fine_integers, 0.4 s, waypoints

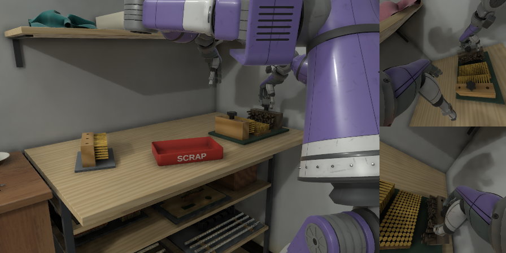R 626 -61 917, 0 0 -100, 98 20 0, 38, tips 15 12 124, 15 88 125, 6 43 74, -10 40 66. L 540 187 1030, 0 0 -100, -90 44 0, 96, tips 15 12 123, 21 -106 124, 4 -106 125, -13 -107 122. Base. Camera -598 416 1158, 96 -11 -26, -12 -99 -1
62569,-6107,91704,19836,24335,25,3833,1524,1247,12430,1458,8834,12502,637,4325,7401,-1004,4016,6596,54048,18675,102992,16623,-26626,7,9600,1508,1200,12308,2107,-10572,12421,399,-10627,12528,-1252,-10684,12157,0,0,0

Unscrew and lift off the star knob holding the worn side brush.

58731,-8796,91610,19811,24363,8,3286,1531,1282,12431,1629,7657,12517,638,4326,7411,-1002,4015,6606,53971,18642,103044,16626,-26634,12,9600,1508,1200,12308,2107,-10572,12421,399,-10627,12528,-1252,-10684,12157,-5,8,2
